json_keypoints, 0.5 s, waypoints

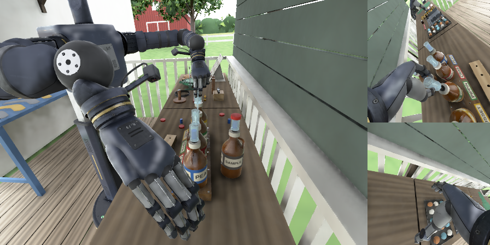R 631 -441 347, 0 0 -100, 95 -30 0, 96, tips 15 -26 115, 21 120 115, 4 120 116, -13 121 113, -28 116 93. L 507 98 327, 0 -1 -100, -44 90 -1, 24, tips 15 -29 124, 24 -68 125, 6 -68 125, -10 -42 56, -22 -42 51. Base. Camera 753 -597 583, -37 80 -48, 92 39 -6
{"right": {"points": [630.6, -440.9, 467.0, 575.5, -423.1, 346.9, 686.1, -458.0, 347.0], "thumb": [14.7, -25.9, 115.0], "index": [21.2, 120.1, 115.0], "middle": [3.9, 120.2, 116.5], "ring": [-12.6, 121.0, 112.9], "little": [-28.1, 116.0, 93.3]}, "left": {"points": [506.9, 98.7, 447.4, 497.8, 117.8, 327.2, 517.1, 78.4, 327.5], "thumb": [15.1, -29.0, 123.8], "index": [23.6, -68.0, 125.1], "middle": [6.3, -67.7, 124.9], "ring": [-9.7, -42.2, 56.3], "little": [-21.9, -41.7, 51.3]}, "base": [0.0, 0.0, 0.000]}

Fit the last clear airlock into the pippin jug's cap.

{"right": {"points": [629.7, -441.3, 466.7, 574.7, -423.5, 346.6, 685.3, -458.4, 346.8], "thumb": [14.7, -26.1, 114.9], "index": [21.1, 120.1, 115.0], "middle": [3.9, 120.2, 116.4], "ring": [-12.6, 121.2, 112.9], "little": [-28.3, 117.4, 92.5]}, "left": {"points": [501.8, 101.7, 437.3, 498.3, 112.5, 316.9, 511.3, 85.8, 317.8], "thumb": [16.7, -52.2, 115.6], "index": [21.8, -54.6, 121.3], "middle": [6.0, -55.7, 120.7], "ring": [-9.8, -41.9, 56.3], "little": [-21.3, -40.9, 52.0]}}
